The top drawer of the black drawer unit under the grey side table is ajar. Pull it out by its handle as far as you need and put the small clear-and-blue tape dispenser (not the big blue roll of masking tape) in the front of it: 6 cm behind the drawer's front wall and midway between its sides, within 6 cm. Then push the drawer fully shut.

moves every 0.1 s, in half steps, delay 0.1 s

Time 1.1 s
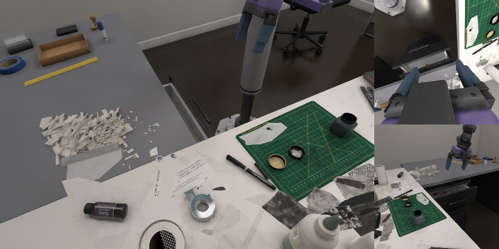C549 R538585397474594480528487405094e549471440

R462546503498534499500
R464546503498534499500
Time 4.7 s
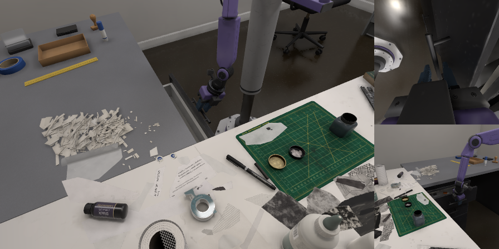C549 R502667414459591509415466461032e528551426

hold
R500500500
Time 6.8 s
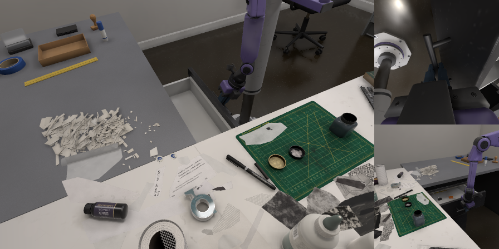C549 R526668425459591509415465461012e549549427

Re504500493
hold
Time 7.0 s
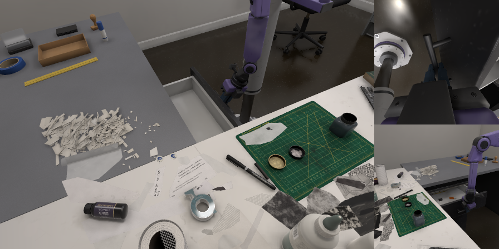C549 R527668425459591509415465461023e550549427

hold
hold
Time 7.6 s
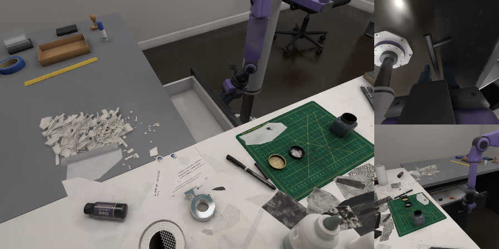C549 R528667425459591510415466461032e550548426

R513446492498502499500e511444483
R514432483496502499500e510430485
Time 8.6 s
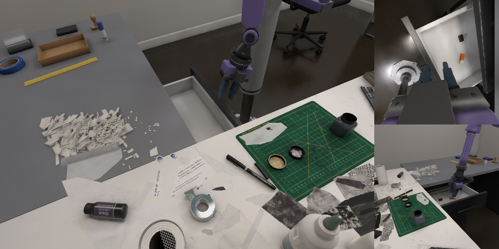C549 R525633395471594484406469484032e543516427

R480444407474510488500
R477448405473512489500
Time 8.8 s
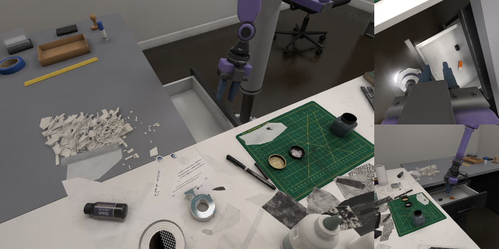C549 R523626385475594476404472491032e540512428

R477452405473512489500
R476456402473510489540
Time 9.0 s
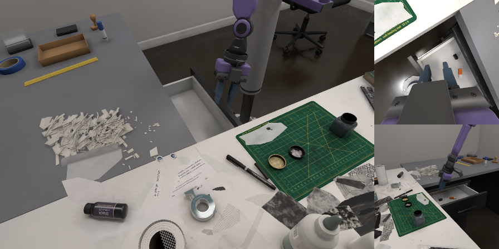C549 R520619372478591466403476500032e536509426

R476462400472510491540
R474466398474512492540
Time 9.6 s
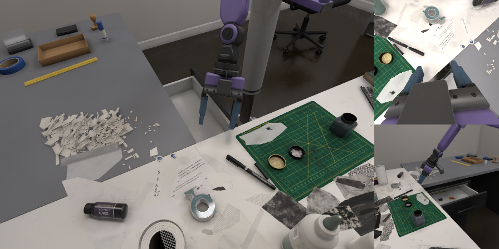C549 R511609337481580443402488517083e529516417

R472492395476510496500
R472496397476508496500
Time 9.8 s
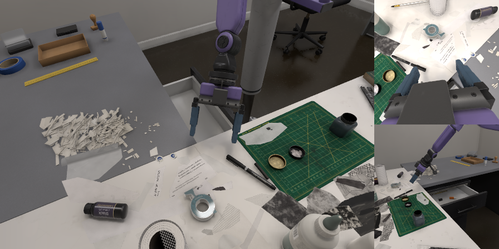C549 R509608329480576438402492520094e529518414

R473500400478508497500
R474502406479508498500
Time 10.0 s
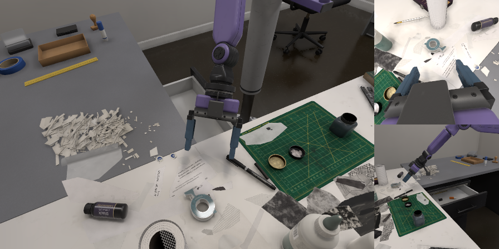C549 R505608317480571433403495524094e528525409

R480502422482506498500
R483502443487504498500
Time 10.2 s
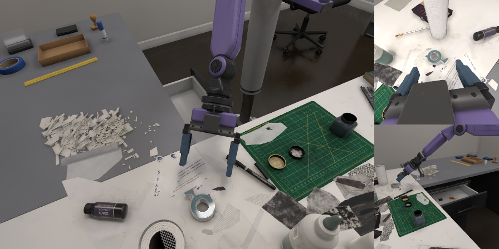C549 R503608307478566428404498527094e527531404

R490502464493504500500
R495502482496502499500
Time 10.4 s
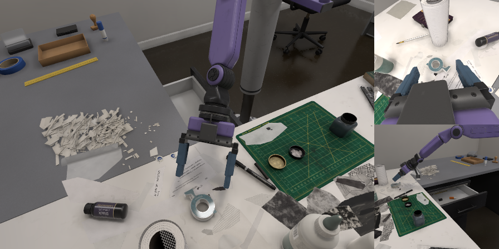C549 R501608301478563426404500529094e527536400

hold
R498502499
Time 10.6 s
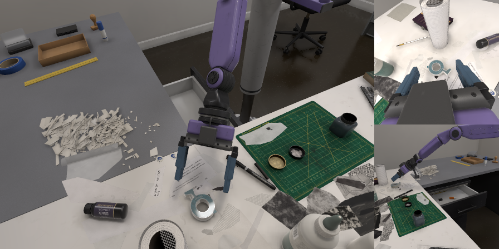C549 R501608300477562425404500529094e527537399

hold
hold
R499512494
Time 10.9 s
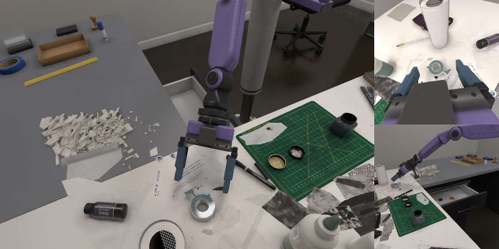C549 R501608300477562425404500529094e527538399

R498526489500502500500
R497532486
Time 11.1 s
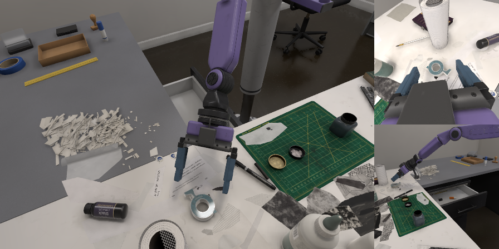C549 R501609300477562425404500529094e527538398

R494536487500502500500
R493538486499504502500
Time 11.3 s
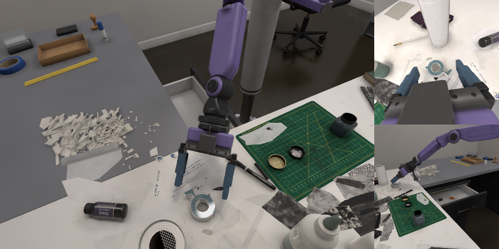C549 R500613298477562425405500530094e528542396

R496536485
R497524491
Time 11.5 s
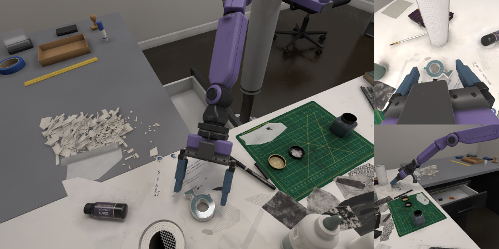C549 R500617296476562425405500531094e529546394

R497514493
R496510495500502500500
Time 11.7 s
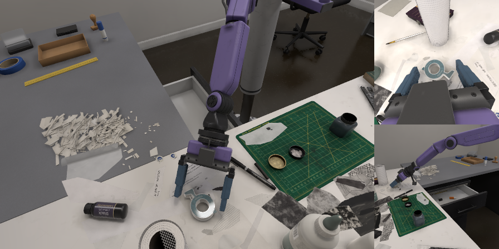C549 R499620295475562425405500531094e531549391

R499508494498502499500
R498508496
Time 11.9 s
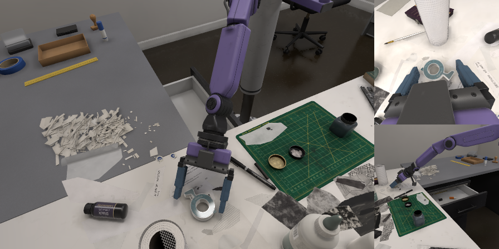C549 R499622295475562425405500532094e533550390

R499510497
R501506498502500501500
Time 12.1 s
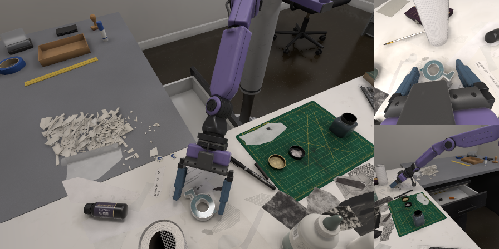C549 R499622294475561425405500532094e533551390

hold
hold
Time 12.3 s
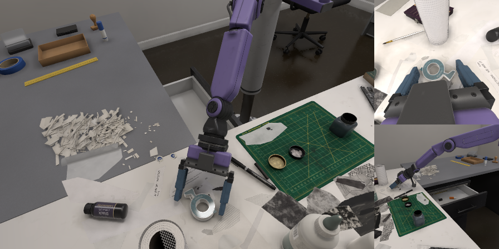C549 R499623294474561425405500532094e534552390

R497500501501500498496
hold
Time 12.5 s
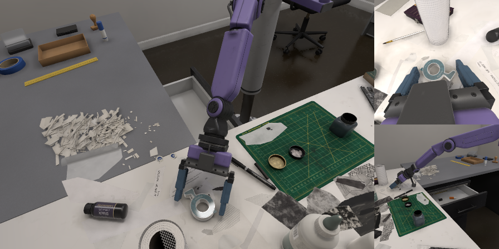C549 R499623294474561425405500532094e534551390

hold
hold
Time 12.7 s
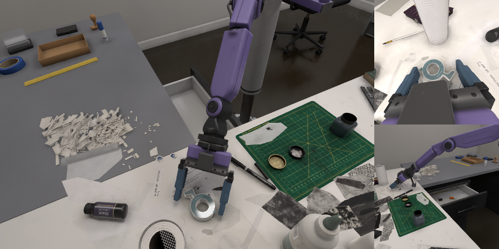C549 R499623294474561425405500533093e534551390

R501502498500500500496
hold
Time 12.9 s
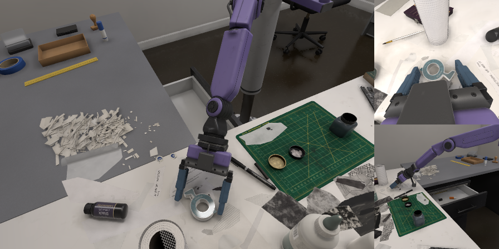C549 R499623294474561425405500533090e534551390

R498500499500500500496
hold
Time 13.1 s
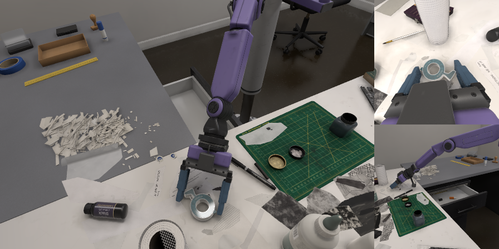C549 R499623294474561425405500533086e534552390

hold
hold
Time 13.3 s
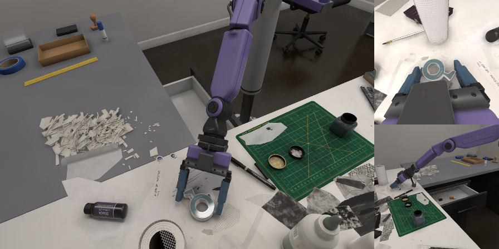C549 R499623294474561425405500533085e534552390

R500500500503500499496
hold
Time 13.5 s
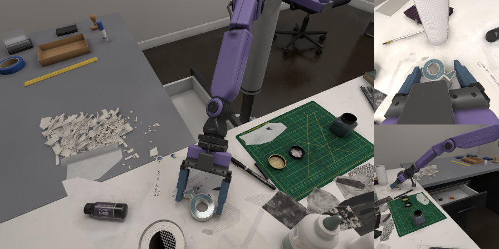C549 R499623294474561425406500533085e534551390

hold
hold
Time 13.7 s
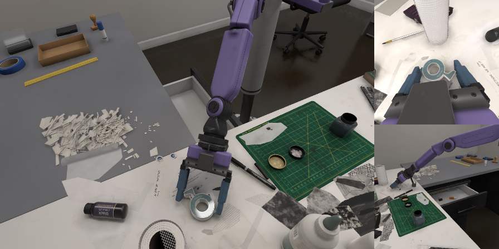C549 R499623294474561426406500533085e534551390

R501490503501496498500e502478494
R500480507501494498500e501458488
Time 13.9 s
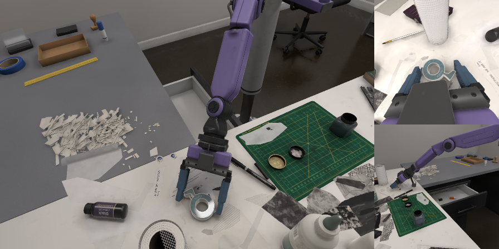C549 R499623295474562425405500532085e534551390

R501474513503492499500e499448490
R503464524504488501500e494428494
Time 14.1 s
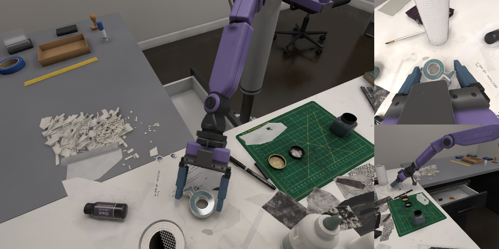C549 R499619296477562425404500529085e534544388

R508456539504484501500e487410501
R511462555504482501500e482408509
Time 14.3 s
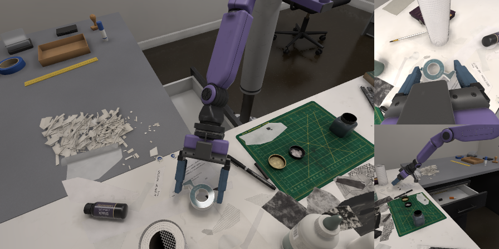C549 R499616299481563425403499525085e534539388

R515476570506480499500
R521490584504478498500
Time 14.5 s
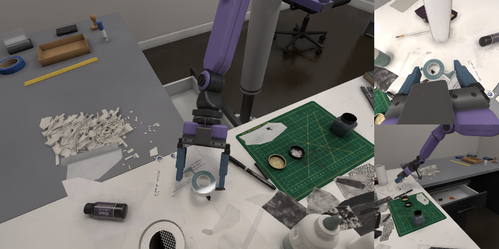C549 R501612306486565425402499518085e532529389

R525500592503476499500
R526504594503476499500
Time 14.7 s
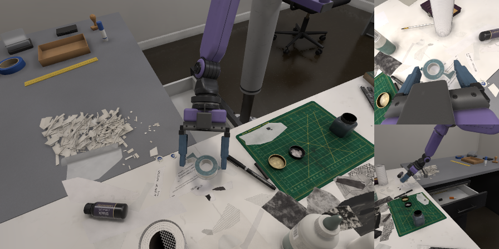C549 R503611315493565425400499509085e530521391

R525504596501476498500
R522504597501476498500
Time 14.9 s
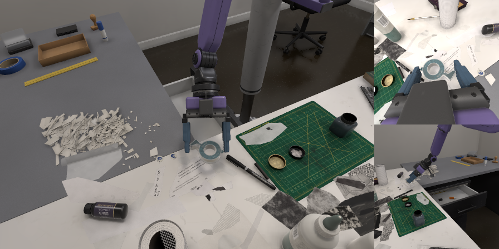C549 R506611326499566425400499500085e527516395

R522506597501474498500
R519510597499476497500
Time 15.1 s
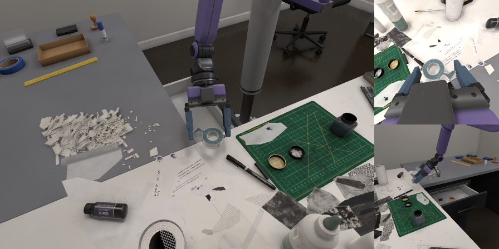C549 R508611337506566425400499491085e523512398

R517516598498478499500
R510522596498480499500
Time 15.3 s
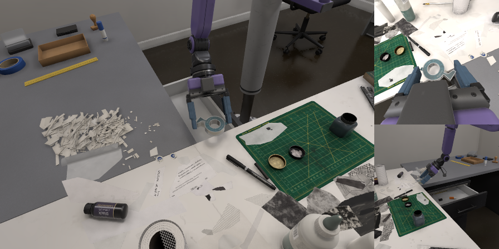C549 R510612347513566426402500483085e518511403

R505528593498482499500
R499534591497482498500
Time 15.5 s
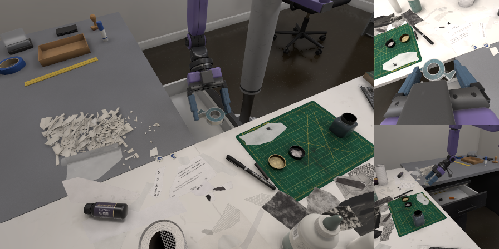C549 R512616360520565426403500474085e509512410

R495538590497484498500
R490544587498488499500
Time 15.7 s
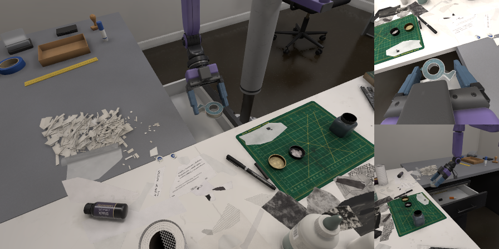C549 R511619368524564427405500469085e505514413

R486550582498490499500
R478554577498492499500
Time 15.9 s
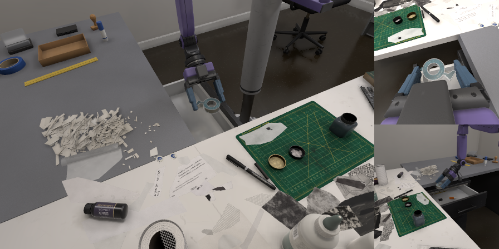C549 R509625380528563427407500464085e495522422

R476558573500494500500
R473562569500496500500
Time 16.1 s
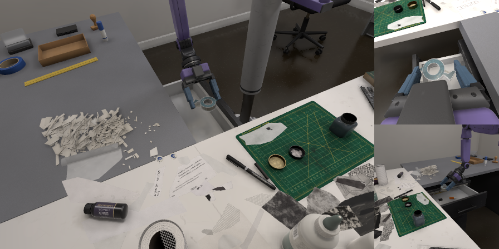C549 R507630386530562427407500462085e492526426

R472562568500496500500
R472558563500496500500
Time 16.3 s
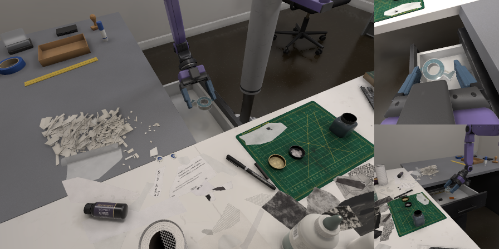C549 R504637394531562428408500461085e487533433

R475552555
R481540543500498500500
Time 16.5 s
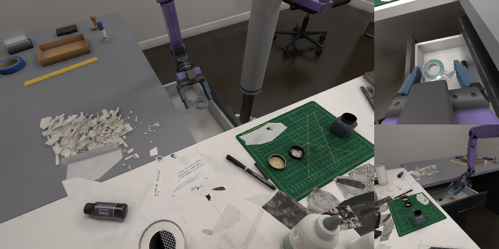C549 R501644401532561428409500459085e483540440

R487526527
R494512513
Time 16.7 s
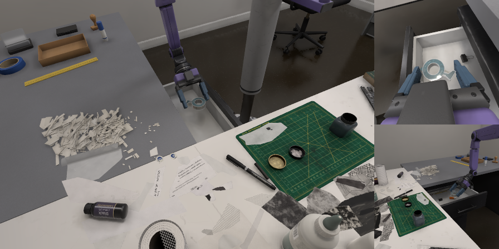C549 R499648405533561428409500459085e481545446

hold
hold
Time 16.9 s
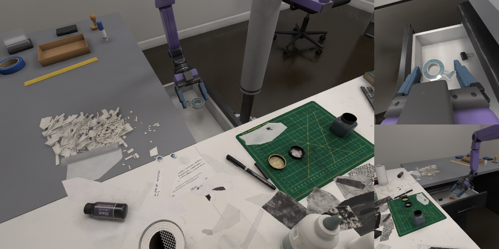C549 R499648406533561428409500459085e481546447

R501502498
R500516500
R499532502
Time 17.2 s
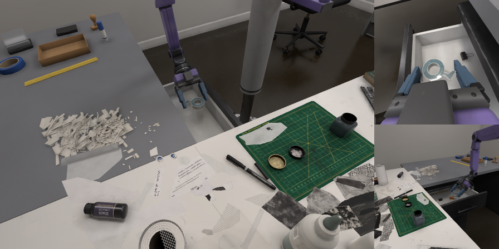C549 R499649406533561428409500459085e481546447

R497552505
R496566507
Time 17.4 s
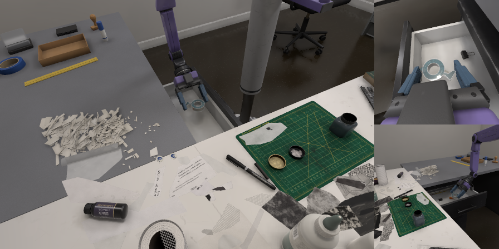C549 R499652406533561428409500459085e481550447

R496566507
R497556505
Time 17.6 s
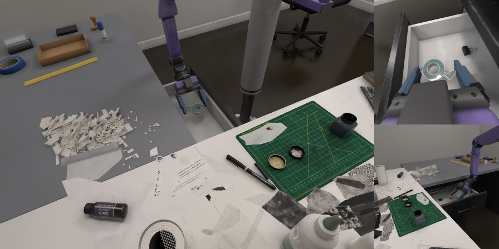C549 R499660407533561428409500458085e483557449

R498540503
R499526502502500501510
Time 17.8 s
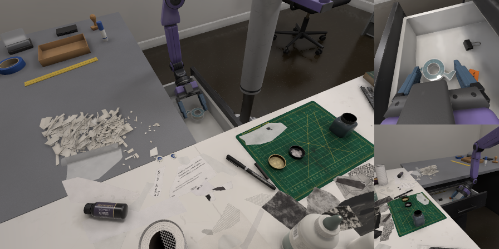C549 R498667407533561428409500459085e486566450

R499514502
hold
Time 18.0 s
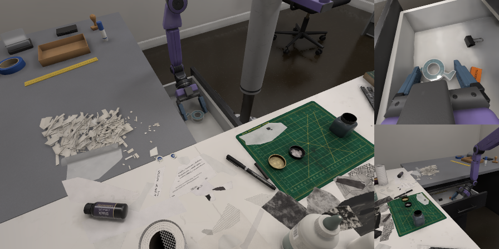C549 R498669407533562428409500458085e487568450

hold
hold
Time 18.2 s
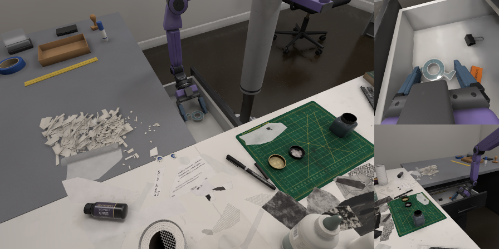C549 R498670408533562428409500458094e487568450

hold
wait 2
R500484500
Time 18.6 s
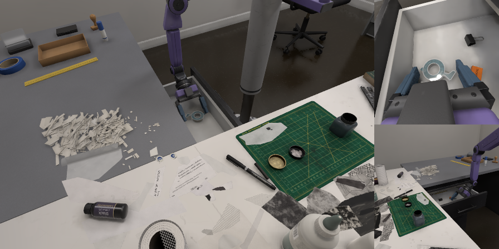C549 R498670407533562429409500458094e487567450

R500466500
R498446499
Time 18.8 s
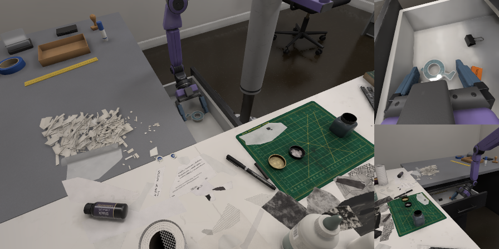C549 R498668408533562429409500459094e486566450

R500428500501500503460
R503414502502500504460
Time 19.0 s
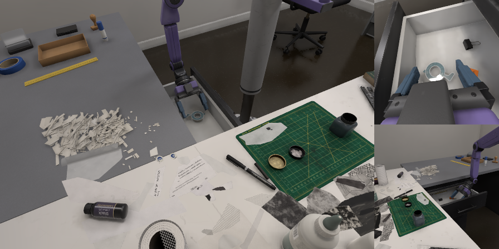C549 R498663407533562429409500459094e483560449

R511408505505500503460
R535422516508500506500
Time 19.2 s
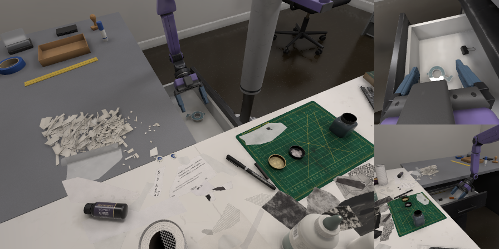C549 R498650408531564430409499459094e480544448

R562446527512500511460
R579474533514500512460
